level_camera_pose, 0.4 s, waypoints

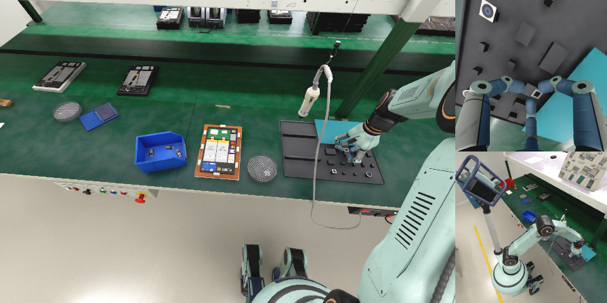R 464 620 381, 0 100 1, 10 -1 99, 25, tips 0 -20 133, 18 11 133, -18 11 133. Base. Head 5 58. Camera 636, 0 85 53, 100 0 0
R616655345500600501510499599025t500500500i500500500m500500500 B500500500 E500500

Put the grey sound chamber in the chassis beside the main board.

R616655345500600501510499599007t500502499i494497497m506497497
